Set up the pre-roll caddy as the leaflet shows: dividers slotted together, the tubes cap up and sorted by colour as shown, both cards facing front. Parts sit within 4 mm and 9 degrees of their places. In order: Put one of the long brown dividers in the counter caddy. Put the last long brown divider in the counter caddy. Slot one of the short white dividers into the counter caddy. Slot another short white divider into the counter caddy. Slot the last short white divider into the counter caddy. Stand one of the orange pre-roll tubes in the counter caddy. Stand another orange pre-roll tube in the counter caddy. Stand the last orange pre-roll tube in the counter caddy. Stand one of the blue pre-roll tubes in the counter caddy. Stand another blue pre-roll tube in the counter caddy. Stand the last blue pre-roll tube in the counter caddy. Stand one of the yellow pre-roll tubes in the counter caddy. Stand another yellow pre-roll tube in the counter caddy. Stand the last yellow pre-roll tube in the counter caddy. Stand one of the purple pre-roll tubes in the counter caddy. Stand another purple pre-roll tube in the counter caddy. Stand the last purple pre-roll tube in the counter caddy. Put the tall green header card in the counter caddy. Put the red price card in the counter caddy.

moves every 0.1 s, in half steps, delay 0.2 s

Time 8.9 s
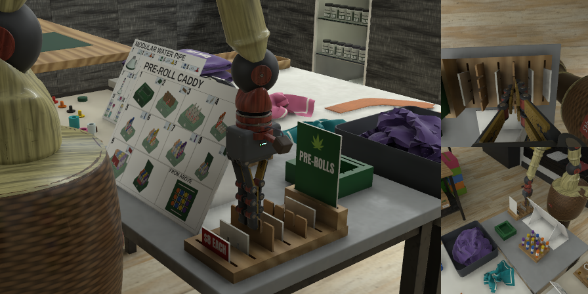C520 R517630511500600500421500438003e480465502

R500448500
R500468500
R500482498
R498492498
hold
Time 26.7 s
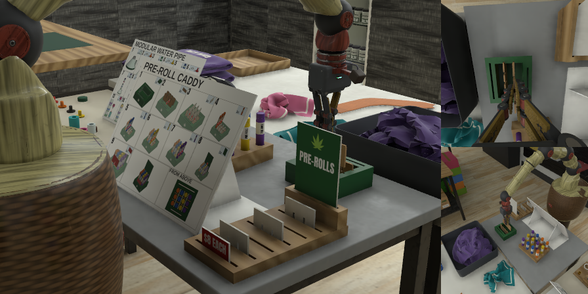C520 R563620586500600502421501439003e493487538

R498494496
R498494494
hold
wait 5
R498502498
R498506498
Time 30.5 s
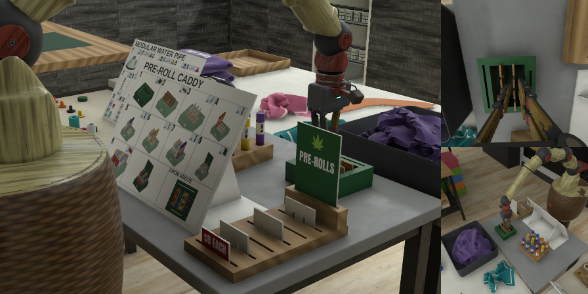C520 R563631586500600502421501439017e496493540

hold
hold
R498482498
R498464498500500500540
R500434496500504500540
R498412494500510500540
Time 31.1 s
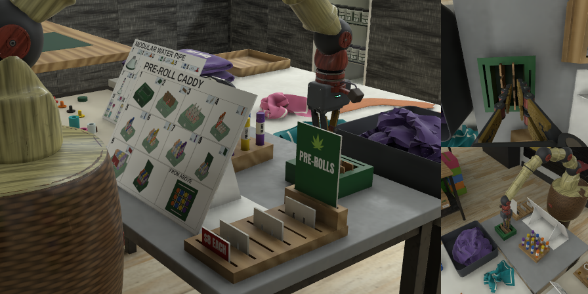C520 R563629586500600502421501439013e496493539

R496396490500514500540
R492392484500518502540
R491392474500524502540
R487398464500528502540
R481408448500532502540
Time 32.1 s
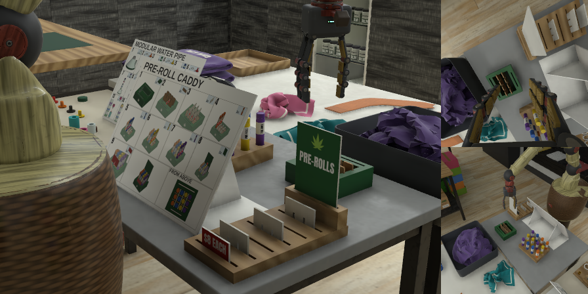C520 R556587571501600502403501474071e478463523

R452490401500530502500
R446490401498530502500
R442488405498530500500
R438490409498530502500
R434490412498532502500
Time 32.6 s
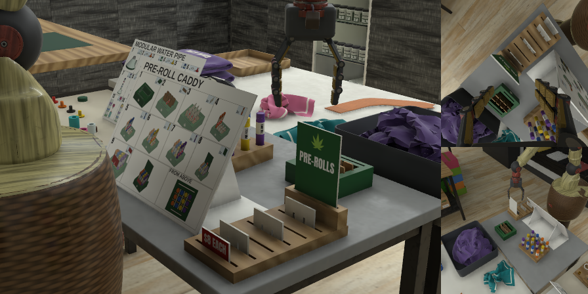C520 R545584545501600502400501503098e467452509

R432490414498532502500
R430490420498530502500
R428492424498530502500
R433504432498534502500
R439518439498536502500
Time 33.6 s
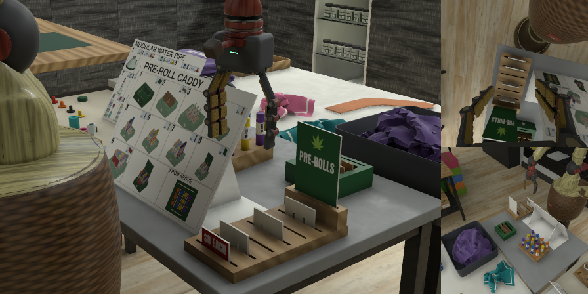C520 R512593507501600501422500562098e445443493

R484600486500522500500
R488596492500516500500
R494586494500512498500
R496562498500508498500
R496538500500504498500
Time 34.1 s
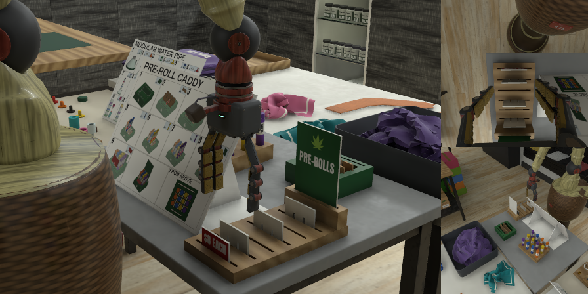C520 R508619503499600500436499577098e463454495

R500516500
R498508498
hold
hold
R500496500
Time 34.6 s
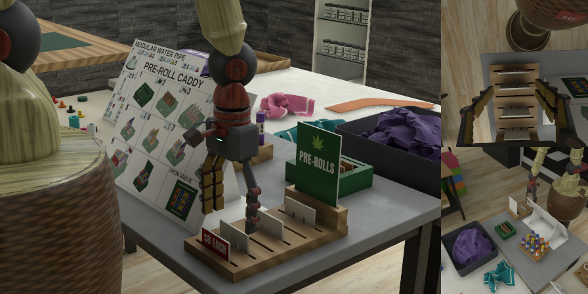C520 R507628503500600500439500579098e471460496

hold
hold
hold
R498498500
hold
R498498500
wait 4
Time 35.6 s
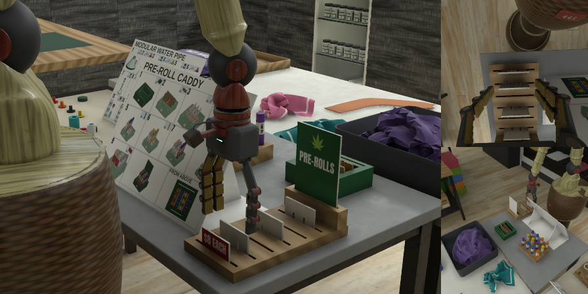C520 R508628503500600500439500579098e472461496

hold
R498506500
R500516500
R500522498
R500520498500500500460
R498514498500500500460
R498506500500500500460
hold
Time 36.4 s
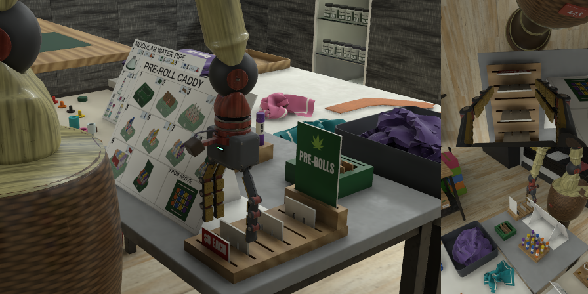C520 R508632503500600500439500579098e475464497

hold
R498496498500500500460
R498496498500500500460
R498498498500500500460
R498496500500500498490
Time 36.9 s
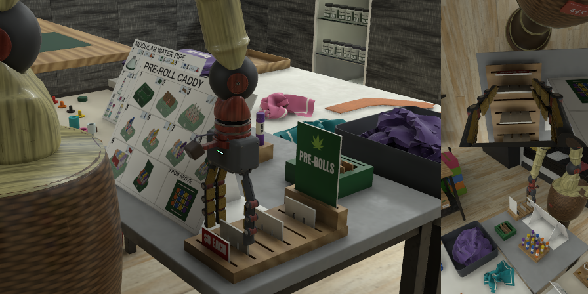C520 R508633503500600500439500579081e476465497

R498484500500500498490
R498468498500500500490
R500446498
R498432498
R498434500
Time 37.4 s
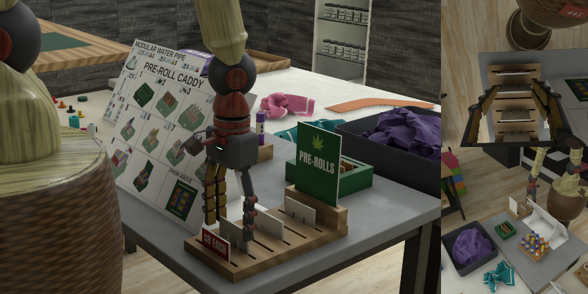C520 R508630503500600500439500579080e473462497

R498448500
R500468500
R500482500
R500492498
hold
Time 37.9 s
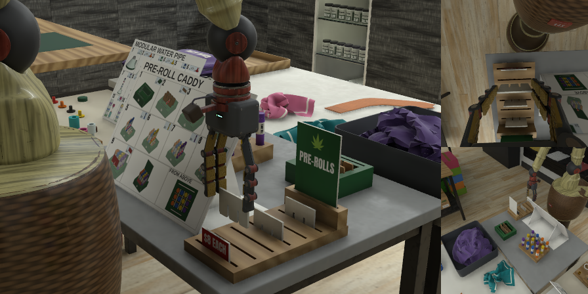C520 R508616503500600500439500579080e462454495

hold
hold
R498482500500498500500
R500464500500496500500
R502434502500490500500
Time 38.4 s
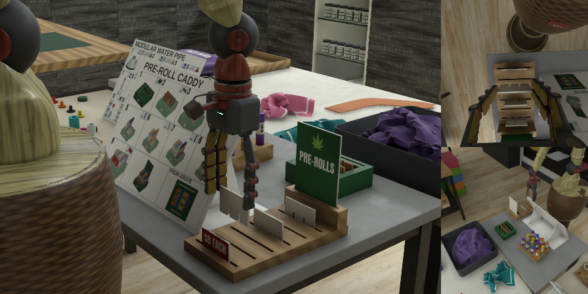C520 R508616503500600500439500579080e462453495

R502412504500484500500
R510396512500478500500
R518394520500474502500
R529402533500470502500
R541414543500466502500
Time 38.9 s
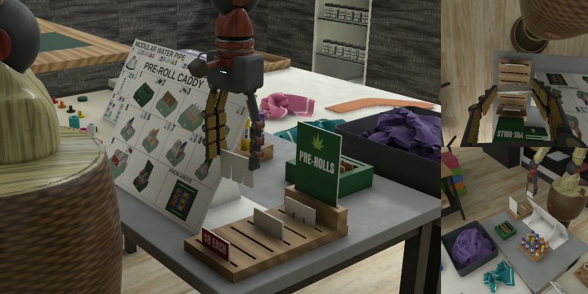C520 R509595505501600500428501570080e447445493

R551436555500462502500
R561458565502462500500
R566478574502464500500
R568490580502466500500
R568496584502468500500
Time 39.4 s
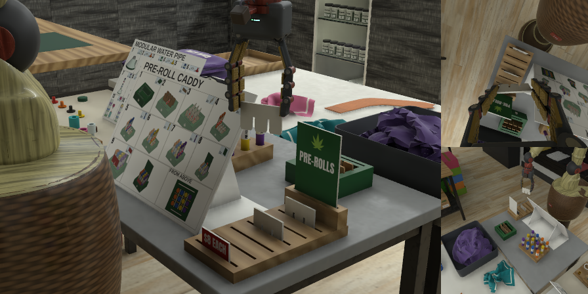C520 R522578519500600499410500544080e444442495

R566498586502468498500
R562496587502468498500
R558494589502468498500
R554496593502468498500
R550498595502468498500
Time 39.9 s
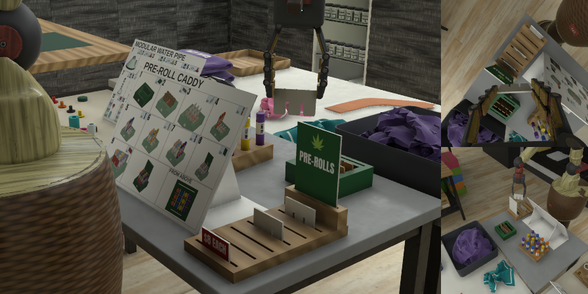C520 R540578542499600499401499515080e460448506

R548496597502470498500
R544498597502470498500
R540500597504468498500
R536506593504466500500
R532522585502464498500
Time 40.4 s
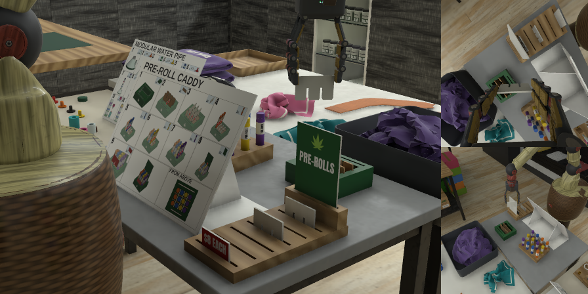C520 R552577566500600499401499489080e472457519

R528544575502462498500
R523570561502462498500
R517586546502466498500
R511600530502472498500
R506602518504476498500
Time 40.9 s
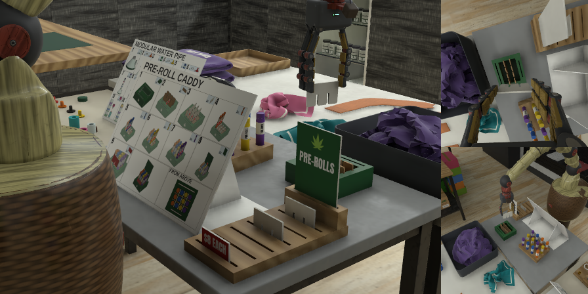C520 R561589589499600499411499454080e483471533

R502594506502482498500
R500578500502486498500
R498556496
R498534496502498500500
R498516496
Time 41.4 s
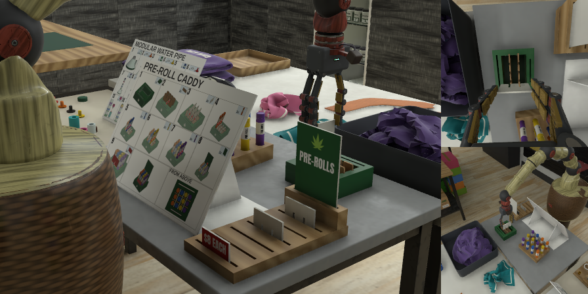C520 R562614594500600500421500439080e490486541

R498506496
hold
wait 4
R500496496
hold
hold
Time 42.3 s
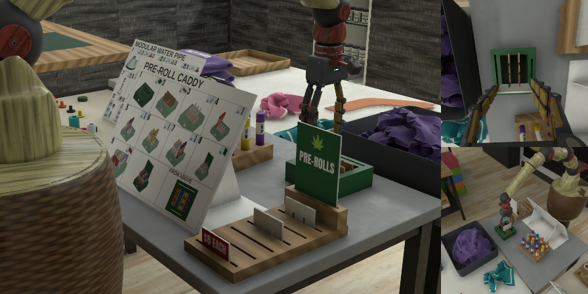C520 R562618594500600500421500439080e492489541

hold
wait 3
R498504494
R498512494
R498522494
R498524496
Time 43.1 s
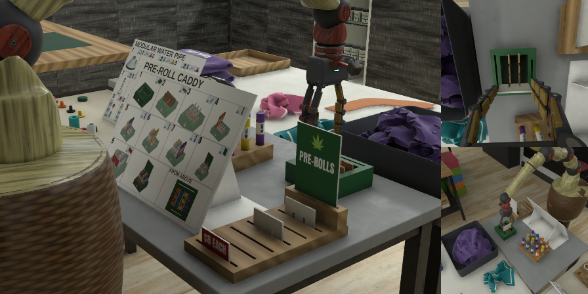C520 R562619593500600500421500439080e492489541

R498528498
R498526498
R498526498
R498526498
R498524496
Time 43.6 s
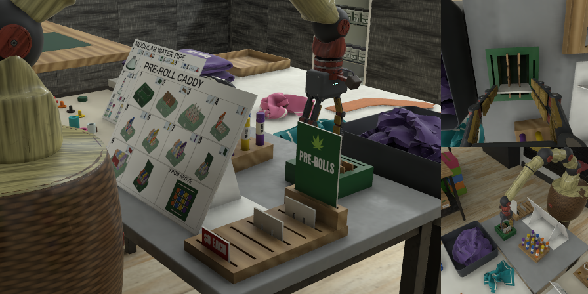C520 R562626593500600500421500439080e494493543

R498520496
R498510496
hold
hold
R500498498500498500514
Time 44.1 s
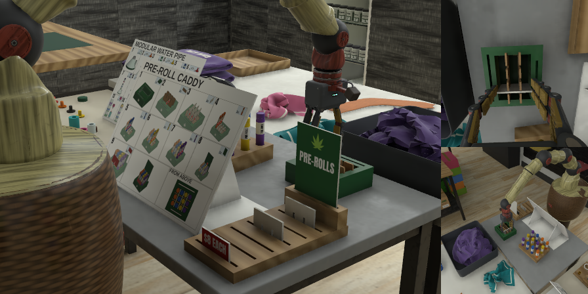C520 R562632593500600500421500439080e495497544

R500496498500498500511
hold
hold
hold
hold
hold
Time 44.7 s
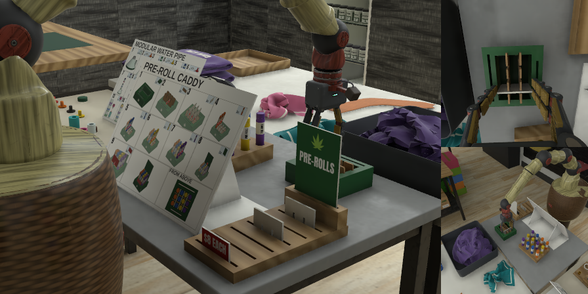C520 R562632593500600500421500438086e495497544

hold
R498482498
R498462496500502500506
R498432496500508500500
R496408492500514500500
R496392488500518500500
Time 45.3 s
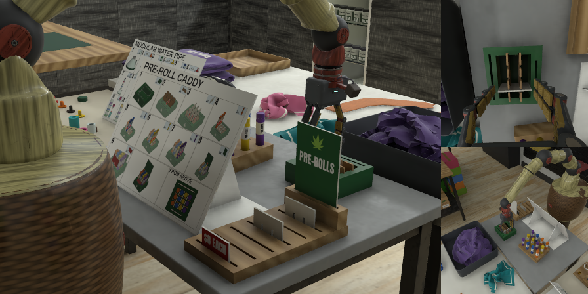C520 R562629593500600500421500439092e494495543

R496388480500524500500
R493392468500530500500
R489400456500534502500
R485418442500538502500
R486438432498540502500
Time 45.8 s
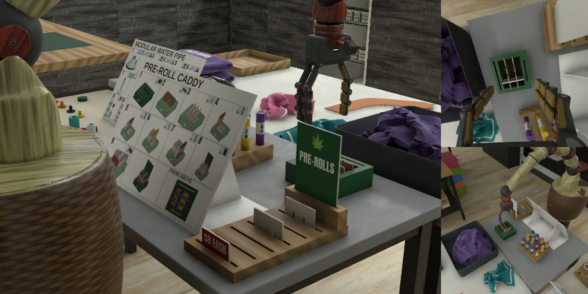C520 R561603589501600501411501455098e487478536

R482462420498538502500
R478478411498538502500
R472488401500536502500
R466490395500536500500
R458494393498536500500
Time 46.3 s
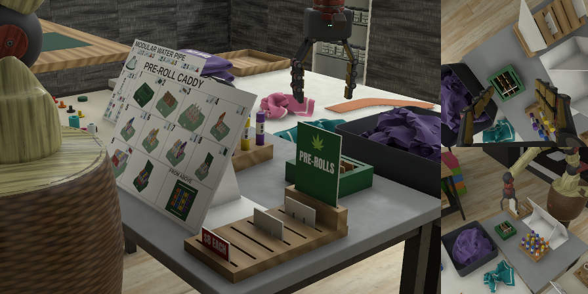C520 R558590573500600500401501485098e479465524

R452494397498536502500
R446494401498536502500
R442494405498536502500
R438496411498536502500
R438500421500536502500
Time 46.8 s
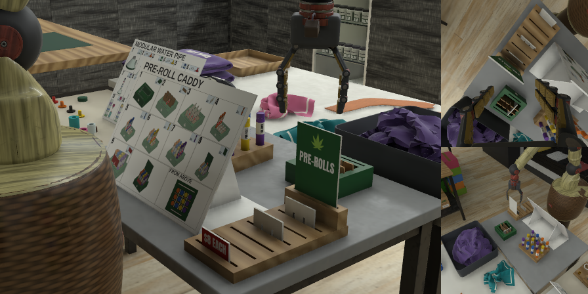C520 R546588544500600501402500521098e470455510

R444514431498536500500
R449532437498538500500
R455556447498538502500
R463574455500538502500
R471592465498534502500
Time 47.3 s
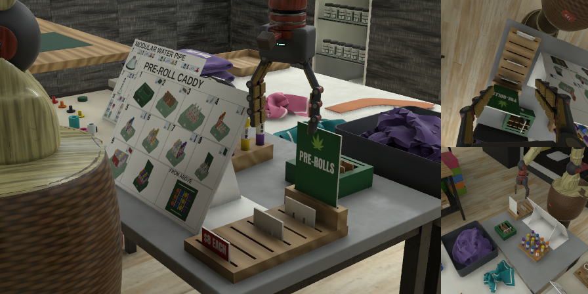C520 R531592524501600501415500553098e460449501

R479598474498530500500
R486598484500524500500
R492590492500518498500
R494568496500510498500
R496542498500506498500
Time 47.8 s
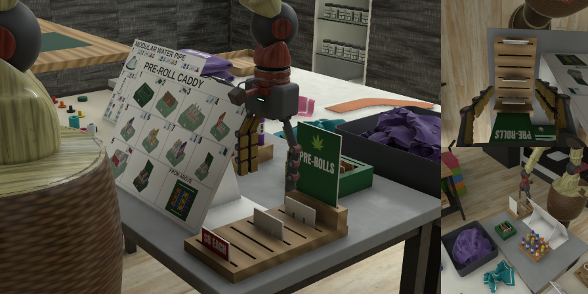C520 R525613516499600500433500574098e471458501

R498518498
R498506498
hold
hold
R500498500
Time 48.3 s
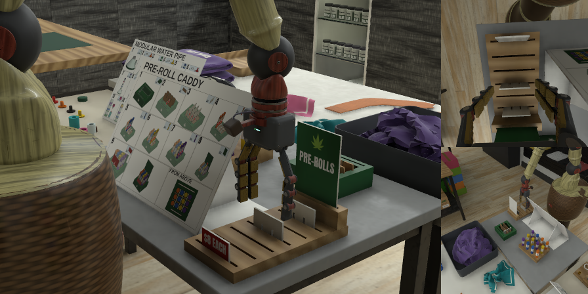C520 R524627516500600500439500579098e478465503

hold
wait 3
R498498500
hold
hold
hold
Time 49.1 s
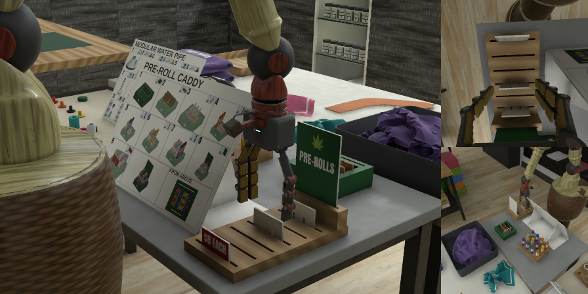C520 R524628516500600500439500579098e478465503

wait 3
R498506498
R498516498500498500500
R498522498
R498518498500500500460
R496512498500500500460
R498504498500500500460
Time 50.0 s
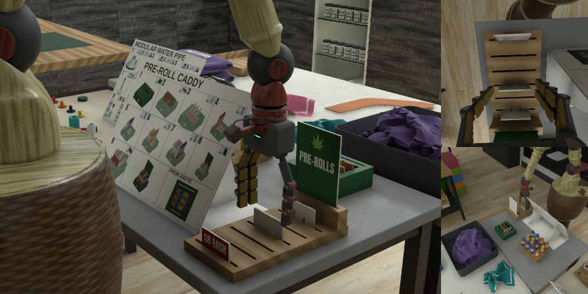C520 R524631516500600500438500579098e480468504

hold
R498498500500500500460
R498498500500500500460
R498498500500500500460
R498498498500500498490
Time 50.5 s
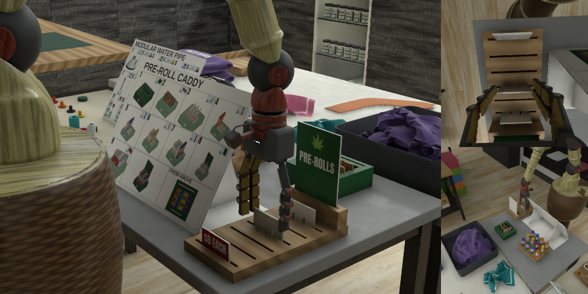C520 R524633516500600500438500579081e482469504

R498496498500500498490
R500484498500500500490
R500468500
R498446500
R498432498
